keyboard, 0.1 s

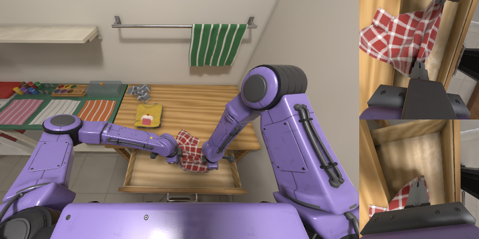R 177 715 199, 17 99 0, 0 0 -100, 3. L -9 677 221, 25 97 4, 1 4 -100, 2. Base. Head 0 54. Camera 1546, 0 81 58, 100 0 0

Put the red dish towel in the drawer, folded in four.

R> a2 f7 s1 z2
